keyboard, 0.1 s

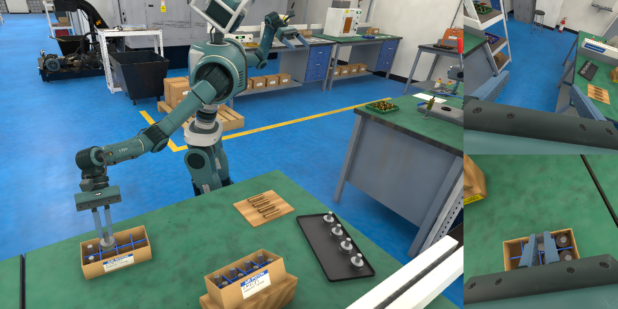R -320 598 572, 26 79 -56, -90 -2 -44, 13. L 339 238 1465, 62 48 -62, -72 4 -69, 110. Base. Camera 726, 2 51 86, 100 -4 0

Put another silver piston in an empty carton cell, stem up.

R> f1 x13
